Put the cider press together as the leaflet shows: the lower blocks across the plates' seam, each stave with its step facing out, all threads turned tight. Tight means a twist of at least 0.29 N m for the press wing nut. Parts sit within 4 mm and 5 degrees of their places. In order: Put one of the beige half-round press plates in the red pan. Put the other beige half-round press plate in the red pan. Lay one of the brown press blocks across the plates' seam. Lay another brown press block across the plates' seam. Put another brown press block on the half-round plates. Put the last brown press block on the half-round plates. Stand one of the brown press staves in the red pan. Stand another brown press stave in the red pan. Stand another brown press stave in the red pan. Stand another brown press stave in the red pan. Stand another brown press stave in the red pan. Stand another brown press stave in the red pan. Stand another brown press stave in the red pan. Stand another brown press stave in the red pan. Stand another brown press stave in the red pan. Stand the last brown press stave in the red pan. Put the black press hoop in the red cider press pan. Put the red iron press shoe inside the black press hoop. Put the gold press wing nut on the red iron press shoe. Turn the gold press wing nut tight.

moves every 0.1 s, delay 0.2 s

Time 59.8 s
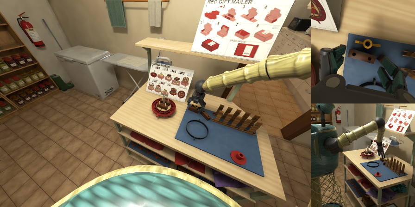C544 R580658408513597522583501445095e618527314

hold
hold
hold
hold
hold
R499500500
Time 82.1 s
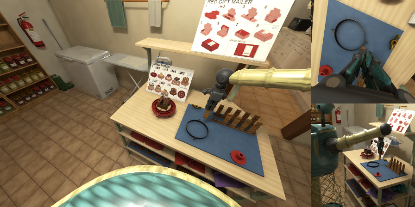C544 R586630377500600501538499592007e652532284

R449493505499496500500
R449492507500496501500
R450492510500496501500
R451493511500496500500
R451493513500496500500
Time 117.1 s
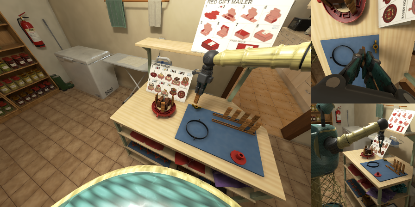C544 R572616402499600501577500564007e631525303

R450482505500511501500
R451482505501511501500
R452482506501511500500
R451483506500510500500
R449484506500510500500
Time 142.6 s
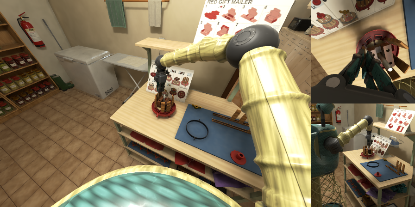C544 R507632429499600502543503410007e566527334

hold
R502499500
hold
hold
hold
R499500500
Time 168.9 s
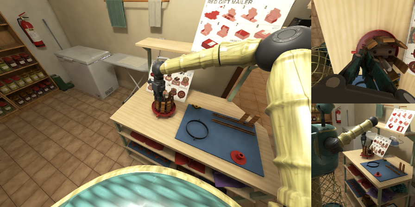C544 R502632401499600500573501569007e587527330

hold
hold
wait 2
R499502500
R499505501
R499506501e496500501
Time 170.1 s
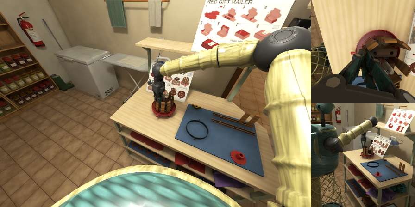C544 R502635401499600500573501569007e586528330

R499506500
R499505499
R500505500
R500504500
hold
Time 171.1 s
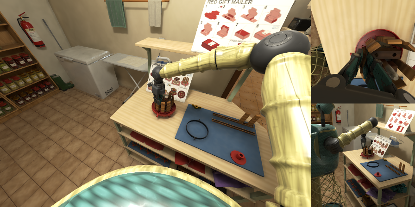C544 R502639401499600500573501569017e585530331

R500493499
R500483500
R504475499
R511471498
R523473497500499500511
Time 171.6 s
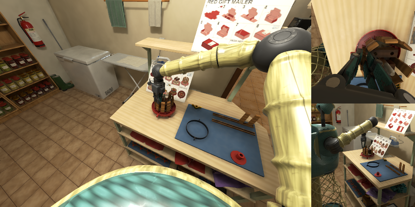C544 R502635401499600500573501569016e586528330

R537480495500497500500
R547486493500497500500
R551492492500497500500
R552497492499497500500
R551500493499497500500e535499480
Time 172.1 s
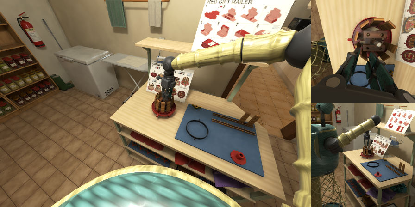C544 R520623398499600501570500571027e600522322

R552502493500497499500
R551501492500496499500
R552502491499496500500
R551502492499497500500
R551503492500497499500
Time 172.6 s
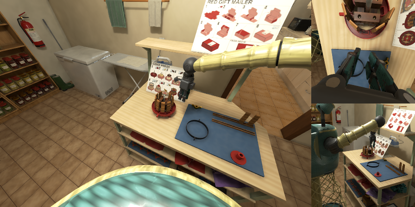C544 R546623394499600501566500575027e620522310

R551502492500497499500
R551502492500497500500
R551502492500497500500
R552502492500497499500
R551502493500497499500
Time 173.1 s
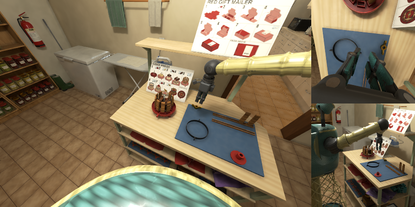C544 R578625389499600501560500580027e638525296

R551502493499497500500
R551502492499497500500
R551502492500497499500
R551502492500497499500
R551502492500497500500
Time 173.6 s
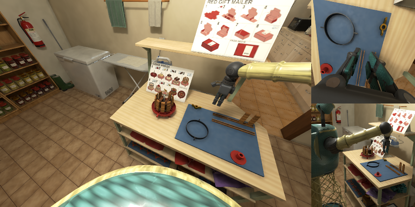C544 R607626385499600500556501583027e652530282

R551502493500497500500
R551502493500497499500
R551503492500496499500
R551505492500496499500
R551507492500497499500
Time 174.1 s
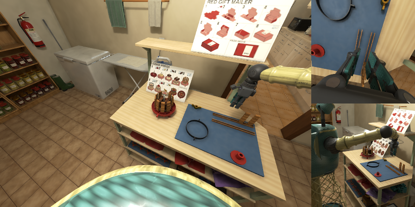C544 R636627381499600500550500586027e661535270

R547510493500498500500
R541514494500498500500
R529516496500498499500
R513517498
R503513500
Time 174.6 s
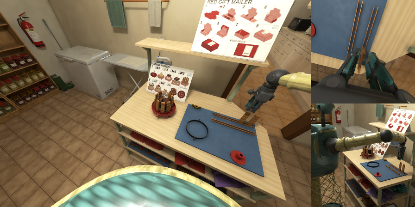C544 R662633377499600500546500589027e667542262

R499506500
hold
hold
hold
hold
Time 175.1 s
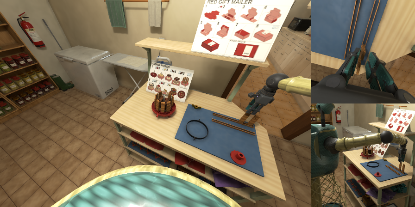C544 R664638377500600500545500589027e668545262

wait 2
R498499500
hold
R499500500
hold
R500501500
R499508500
R499517500
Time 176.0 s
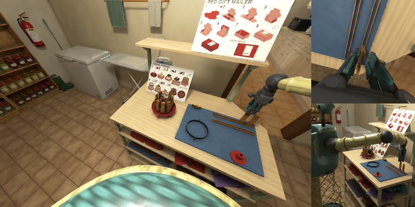C544 R664638377500600500545500589027e668545262

R500520500500499500500
R500517500
R499510499
R499503500
hold
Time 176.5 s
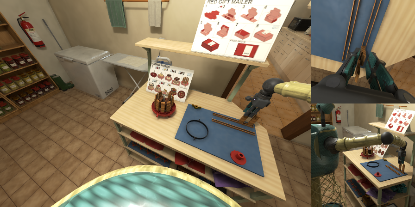C544 R664646377499600500544500590027e668548264

hold
R499499500500500500474
hold
hold
hold
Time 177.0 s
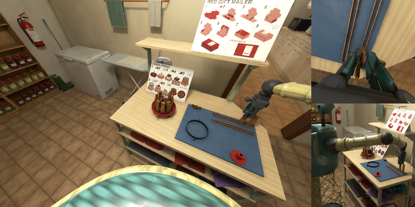C544 R664647377499600500544500590023e668548264

hold
hold
R499489500
R497478500
R488474502500497500500
R476478504500492500500
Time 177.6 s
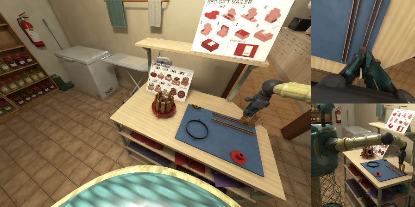C544 R664647377499600500544500590007e668548264

R464481508500488500500
R454484511500485500500
R450488511500484500500
R449490510500484500500
R449492510500483500500
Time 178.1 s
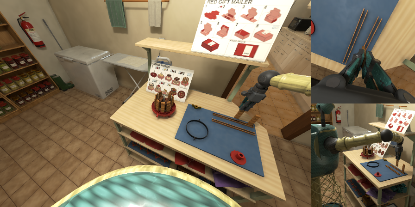C544 R648634380500600501528499596007e665542266

R448493511500483501500
R449494511499483501500
R449494511500483500500
R449494510500484500500
R448494510500484500500
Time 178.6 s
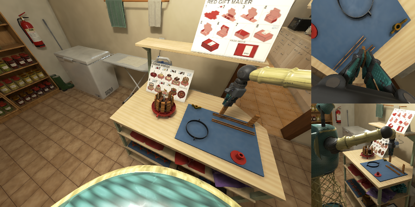C544 R620630386500600500496500600007e658537277

R449494511500483500500
R449495510500483500500
R448494510500483501500
R448493510500483501500
R448493511500483500500
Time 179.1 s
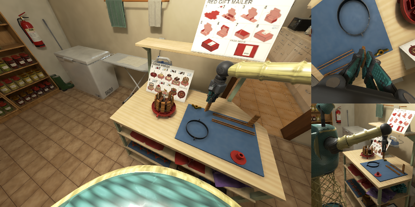C544 R592627392501600500465500594007e648534291

R449494511500483500500
R449495511500483500500
R449495511500484501500
R449496511501484501500
R450497510501483500500
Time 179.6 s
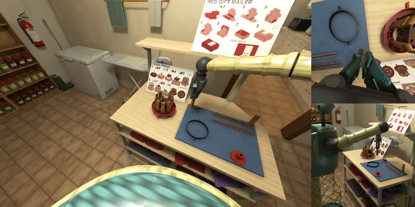C544 R564624398501600500436501577007e633533306

R450500510500483500500
R453505510500485500500
R464512507501489500500
R477517504501492501500
R490519501
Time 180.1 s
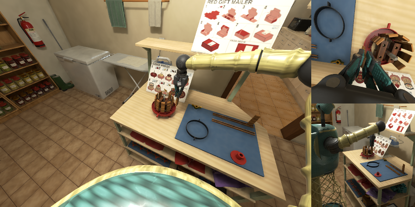C544 R536623403501600500416501554007e616536320

R498518500
R500511500500500500500
hold
hold
hold
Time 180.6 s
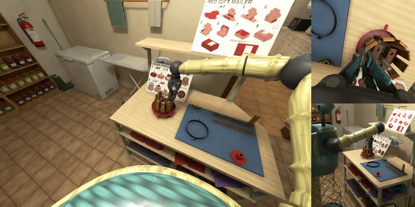C544 R530632404500600501412500548007e612541324

hold
hold
R500500500
R501500500
hold
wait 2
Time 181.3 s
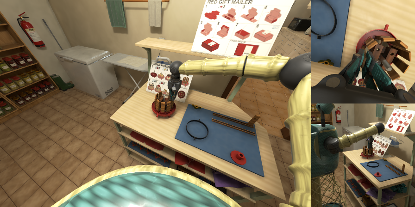C544 R530632405501600501412500548007e612541324

hold
R499502499
R498504499
R498506500
R499506500
R500505499
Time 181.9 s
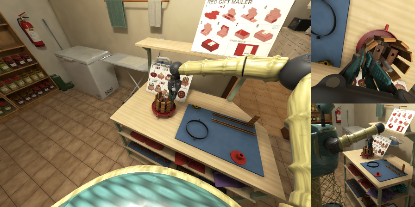C544 R530634404500600501412500548007e612541324

R500504499
R499505500
R499505500
R499505500
R500505500
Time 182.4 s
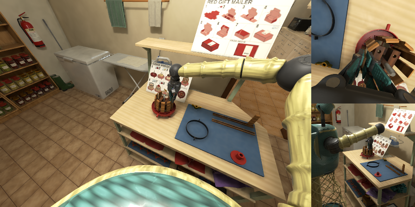C544 R530637404501600501412500548007e612543325

R500505500
R500503500
hold
hold
R500500500500500500510
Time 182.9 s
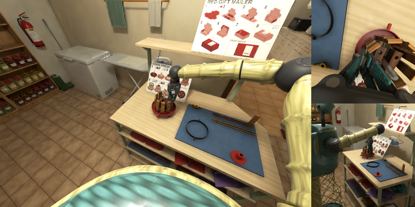C544 R530639404500600501412500548007e612544325

R500500500500500500508
hold
hold
R499496500
R500486500
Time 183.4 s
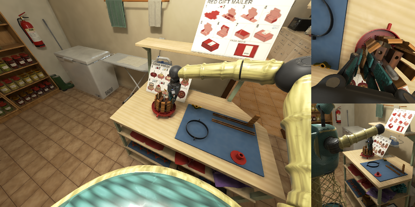C544 R530639404500600501412500548016e612544325

R502478499500501500500
R509475497500503500500
R520479495500506500511
R534485492500510500500
R545490490500513500500
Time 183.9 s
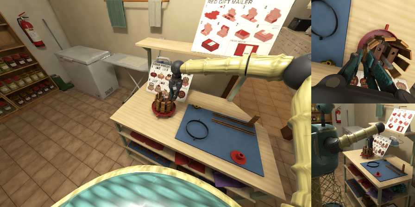C544 R533630404500600501414500551016e614540323

R550494489500515500500
R550497488499516500500
R550499488499516500500
R550501488500515500500e527495474
R551500488500515500500
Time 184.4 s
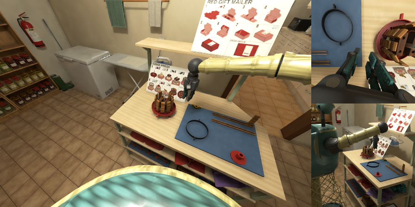C544 R558626398500600501430500572027e630536310

R550500488499515499500
R550501488499515499500
R550501488500515500500
R550501488500515500500
R551501488500515500500
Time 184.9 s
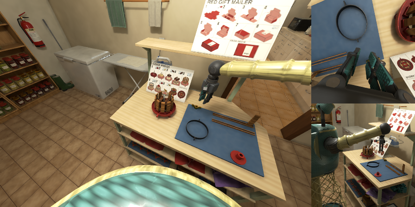C544 R586627391500600500454500589027e645535295

R550501489500516499500
R549501489499516499500
R550500488499515500500
R550501488500515500500
R550501488500515499500
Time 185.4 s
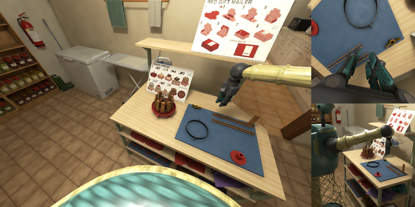C544 R615627385500600500482500598027e657536279

R550501488500515499500
R549501489500515500500
R549501489500515500500
R550502488500515499500
R550503488500515499500
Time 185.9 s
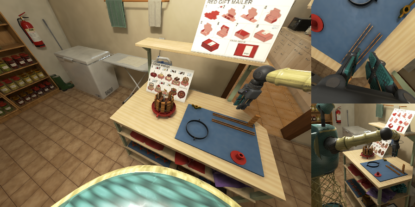C544 R643628378499600500511500599027e665539265

R549504489500515499500
R547508489500515499500
R541512490500513500500
R531516492500510500500
R516518496500505499500
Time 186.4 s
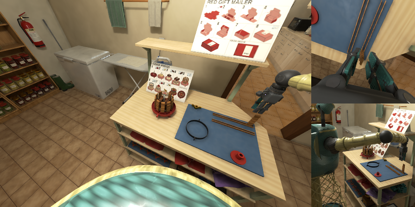C544 R668631373499600501537500593027e670543256

R504514499
R499506501
hold
hold
hold
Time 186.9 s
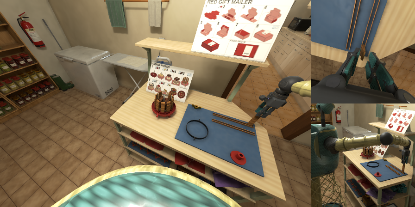C544 R677638370499600501545500589027e671547255

hold
hold
R498499500
R498499500
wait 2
R498508500
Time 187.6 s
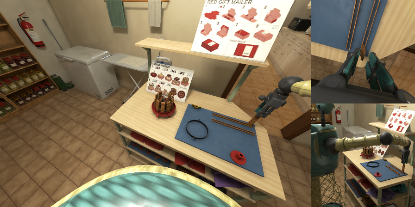C544 R676638371500600501545500589027e671546255

R498517500
R499520500
R500517500
R499510500
hold
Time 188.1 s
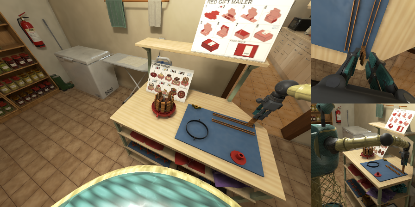C544 R676645371500600500545500589027e671549256

hold
R499499500500500500474
hold
hold
hold
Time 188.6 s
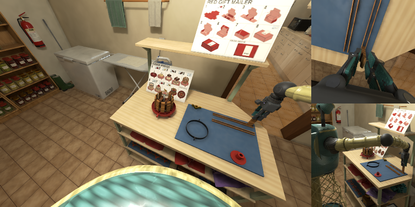C544 R676647371500600500545500589013e671550257

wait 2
R499488500
R497477501500502500500
R487473504500507500500
R477475508499511500500
R469479512499515500500
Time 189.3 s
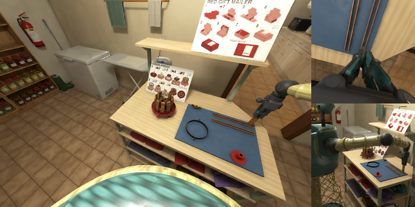C544 R676642371499600501546500589007e671548256

R465483514500518500500
R464487513500518500500
R464488513500518500500
R464489513500518500500
R464491513500519500500
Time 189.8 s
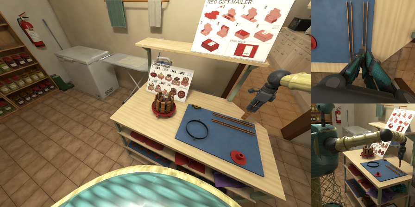C544 R660632377499600500570500572007e667540262

R463492513500519500500
R464492513500518500500
R464492514500518500500
R464491514500519500500
R464491513500519500500
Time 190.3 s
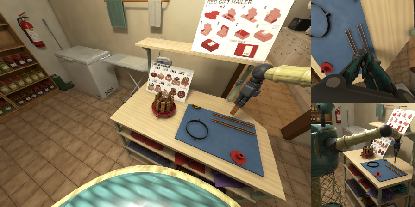C544 R640627384500600500590500543007e660533271

R464492513500518500500
R464493513500518500500
R464492514500519500500
R464492514500519500500
R464491513500518500500
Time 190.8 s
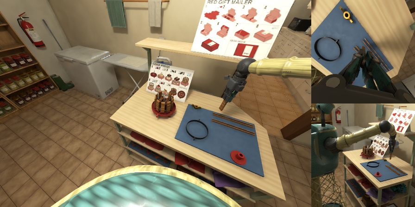C544 R620623392499600500600501508007e650526282

R464491513500518500500
R464492513500518500500
R464493513501518500500
R464492514501519500500
R464492514500519500500
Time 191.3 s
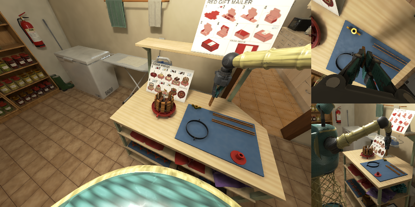C544 R600618399499600500596501473007e638519293

R464492513500518500500
R464492513500518500500
R464491513500518500500
R464492513501518500500
R464492514501518500500
